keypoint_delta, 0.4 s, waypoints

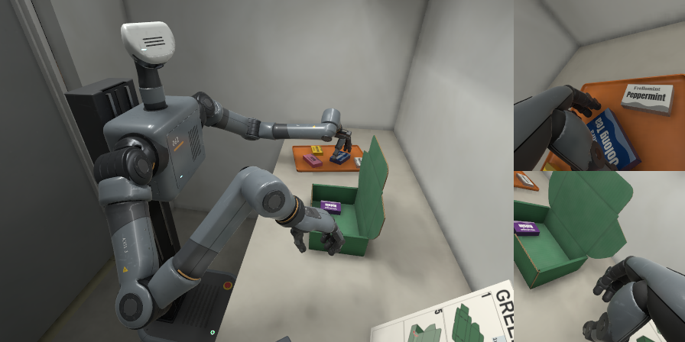R 123 478 434, 8 100 2, 97 -8 22, 40, tips 17 19 124, 26 75 124, 6 75 124, -15 75 121. L 380 594 1092, -1 100 0, -72 -1 -69, 96, tips 17 12 122, 29 -106 123, 6 -106 125, -18 -106 121. Base. Camera 1483, -1 53 85, 100 3 0

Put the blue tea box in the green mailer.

R500500501495500498504499500t500500500i500500500m500500500 L500523499501500500500500500t500501499i500500500r500500500 B501500500
